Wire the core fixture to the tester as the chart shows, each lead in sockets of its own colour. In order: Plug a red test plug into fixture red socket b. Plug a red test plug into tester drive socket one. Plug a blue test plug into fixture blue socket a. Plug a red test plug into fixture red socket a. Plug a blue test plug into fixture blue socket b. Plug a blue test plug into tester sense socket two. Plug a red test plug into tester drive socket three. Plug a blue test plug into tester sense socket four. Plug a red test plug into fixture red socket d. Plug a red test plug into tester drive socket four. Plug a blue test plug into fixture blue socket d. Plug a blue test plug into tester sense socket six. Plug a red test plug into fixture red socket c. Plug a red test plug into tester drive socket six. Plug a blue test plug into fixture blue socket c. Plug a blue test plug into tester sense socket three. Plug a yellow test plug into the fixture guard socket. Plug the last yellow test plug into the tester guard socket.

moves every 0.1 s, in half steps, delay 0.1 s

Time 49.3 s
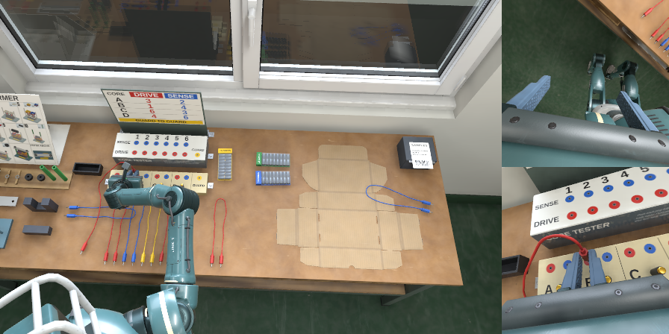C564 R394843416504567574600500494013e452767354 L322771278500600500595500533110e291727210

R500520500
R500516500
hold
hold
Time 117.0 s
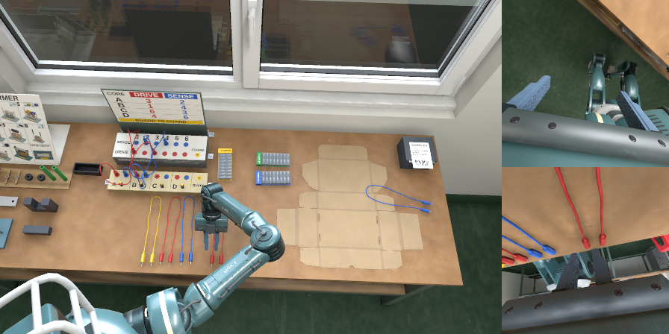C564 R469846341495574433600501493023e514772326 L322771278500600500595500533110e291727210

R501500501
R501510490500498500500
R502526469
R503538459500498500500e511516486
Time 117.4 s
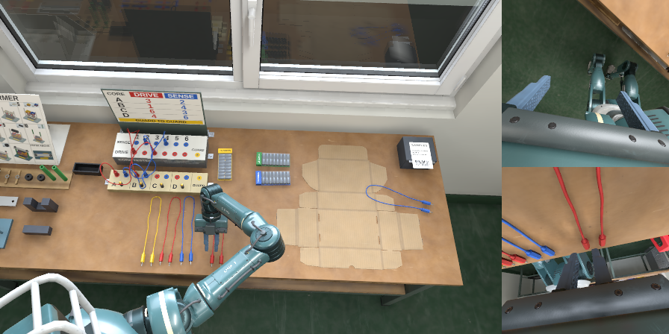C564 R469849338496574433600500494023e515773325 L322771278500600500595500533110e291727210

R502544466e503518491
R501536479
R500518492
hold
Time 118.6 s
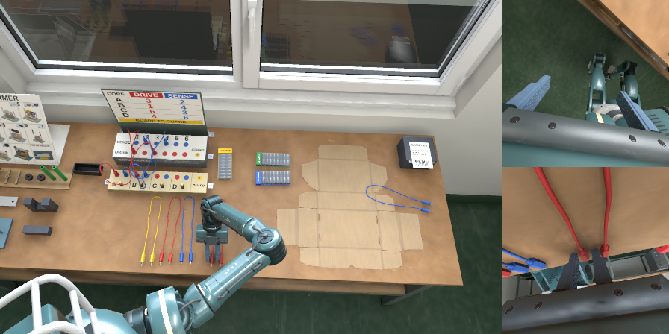C564 R469855334497574433600500495018e515776324 L322771277500600500595500533110e291727210

hold
hold
R500494503508500500500
R500476511520500499500
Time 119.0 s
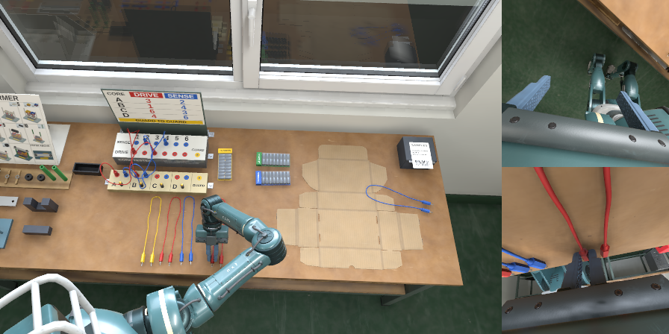C564 R469855334497575434600500495013e516775323 L322771278500600500595500533110e291727210

R497452527534500499500
R493434543544500497500
R483430558552500497500
R472438576558500497500
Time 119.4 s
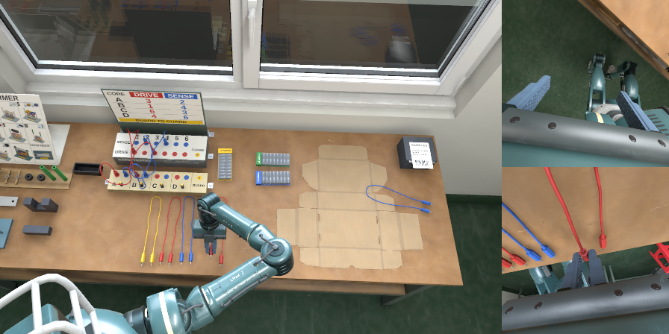C564 R468844340498590455600500495013e521774316 L322771277500600500595500533110e291727210

R460454589558500497500
R452470598558500497500
R448482602559500498500
R445486602559500498500e476486537
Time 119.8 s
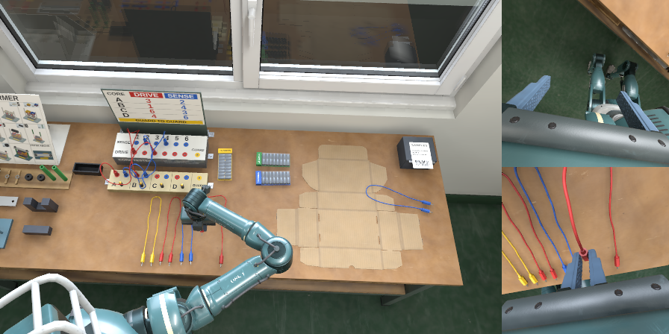C564 R460836359500600497600500495013e520772317 L322771278500600500595500533110e291727210

R445488602561500497500e467480543
R445488602561500497500e466484545
R446484603561500497500
R445484602561500497500
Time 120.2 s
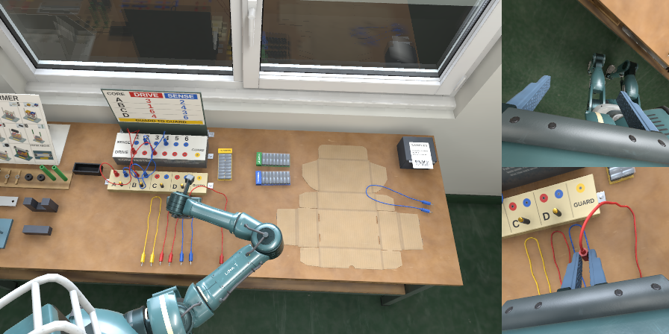C564 R448833381502592539600500495013e514768326 L322771277500600500595500533110e291727210

R445484599558500497500
R449486592551498499500
R457502583537498499500
R468528574518500498500
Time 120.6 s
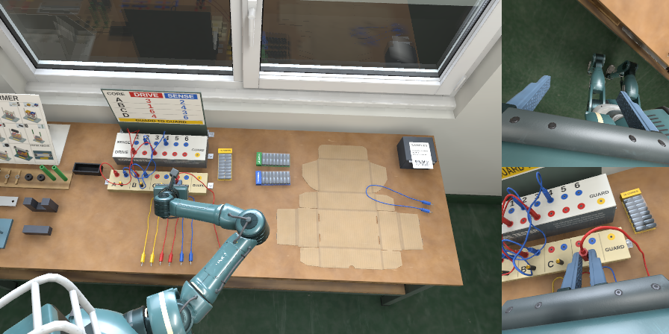C564 R437829401503570571600500495013e504769336 L322771278500600500595500533110e291727210

R479548563e450514535
R491560547500500500500e463514525
R499548530e478518515
R503526511e493512504
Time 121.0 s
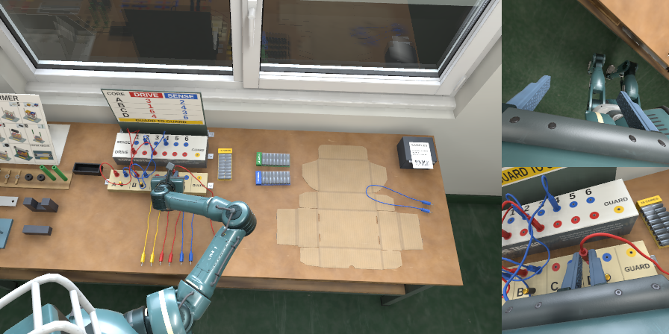C564 R433839413504567574600500495013e494772343 L322771278500600500595500533110e291728210

R503508503
hold
hold
hold
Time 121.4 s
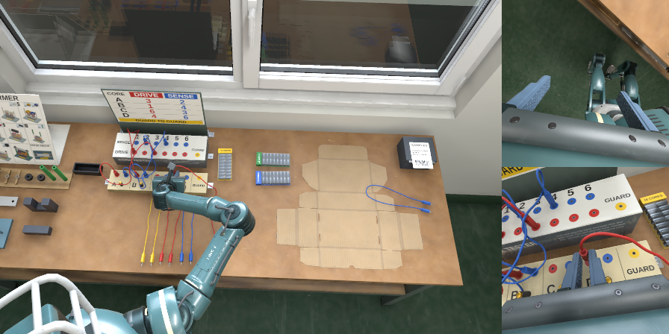C564 R433840414504567574600500495013e493773344 L322771278500600500595500533110e291727210

hold
R501500499
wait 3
R501510501
R501520501
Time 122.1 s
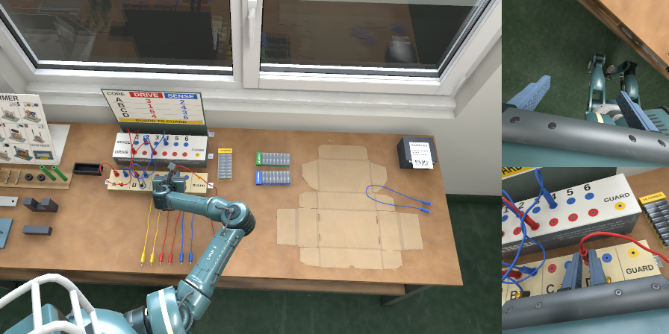C564 R433841414504567574600500495013e493773344 L322771278500600500595500533110e291727210

R501526501
R500528500
R501532499497500500500
R504538496493500499500
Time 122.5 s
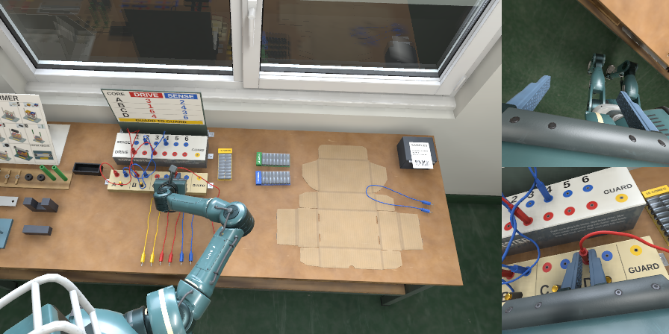C564 R434845414504567574600500495013e492776344 L322771277500600500595500533110e291727210

R505542494490500499500
R507548493
R507544493490500499500
R507540493
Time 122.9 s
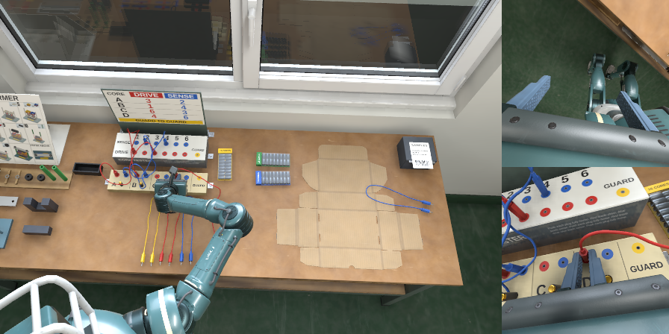C564 R434848414504566575600500495013e492777345 L322771277500600501595500533110e291727210

R504528496490500499500
R503512497496500499500
R501506499497500500500
R500502500
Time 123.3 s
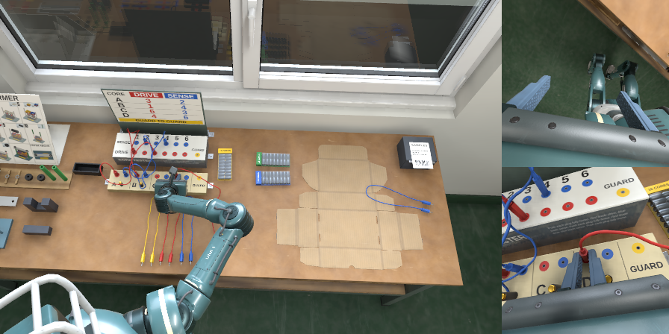C564 R434848414504566575600500495013e492777344 L322771277500600500595500533110e291727210

R500500500500502500500
hold
R500500500500500500500
hold
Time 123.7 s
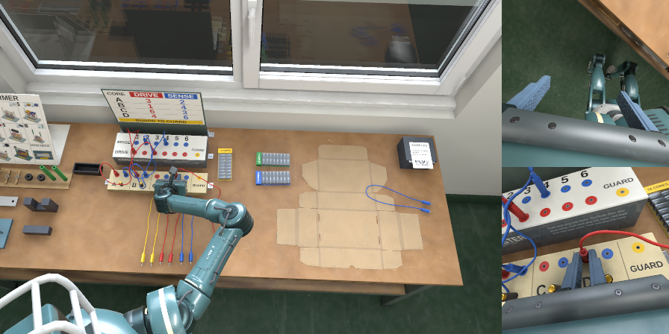C564 R434848414504567575600500495013e492777344 L322771277500600500595500533110e291727210

R500500500500500500510
hold
hold
hold
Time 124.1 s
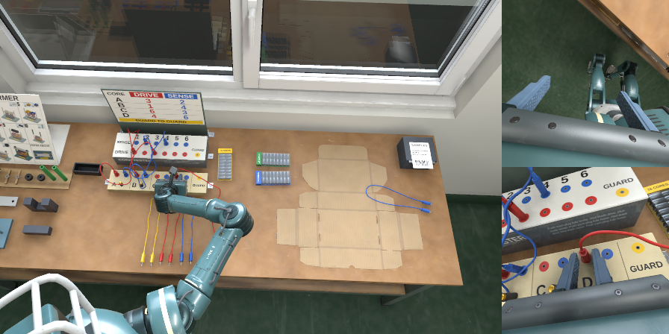C564 R434848414504567575600500495023e492777344 L322771278500600500595500533110e291727210

R500496497
R499480477
R497460453496500499500
R498448435480496498500
R504450426463494495500e526452481
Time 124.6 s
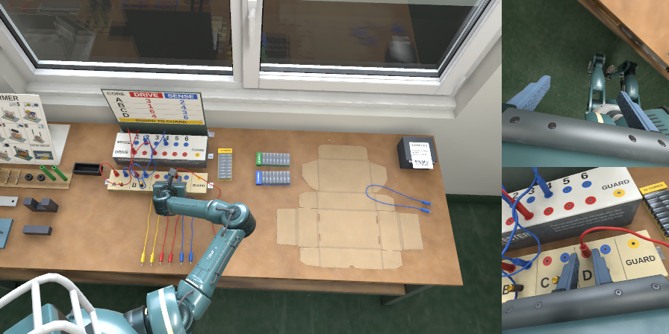C564 R433842407504569573600499495023e496773342 L322771278500600500595500533110e291727210

R525464419450492494500
R544482415442490492500
R560496416439490492500
R566502419439488492500
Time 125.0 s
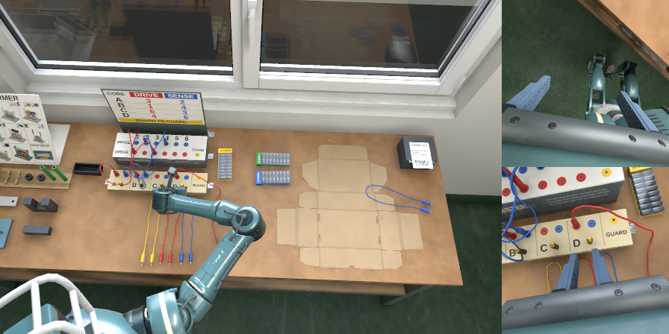C564 R438836393504587549600495501023e502767337 L322771277500600500595500533110e291727210

R570506420438488493500
R570504420438490493500
R573504420437490490500
R573504420437490490500
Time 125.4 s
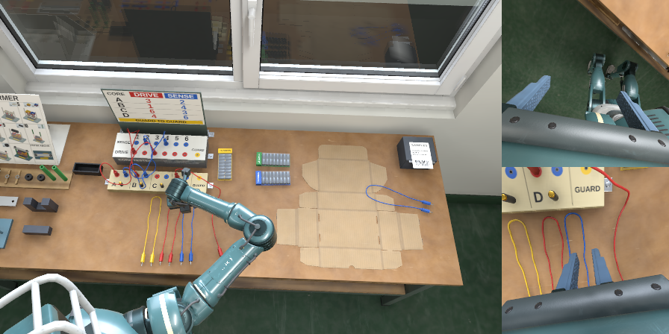C564 R454836374507600502599493513023e511768330 L322771277500600500595500533110e291727210

R570508420438490493500
R567514420439490492500e504506496
R560526425442490492500e495506506
R548534435446490493500
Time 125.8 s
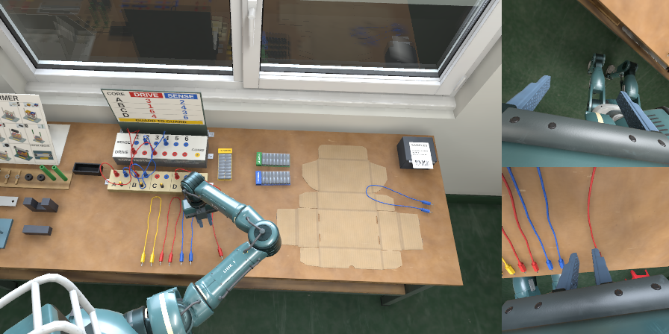C564 R468838357514591461597496524023e512769328 L322771277500600500595500533110e291727210

R531536452456492494500
R517534467466494495500
R507522484482498496500
hold
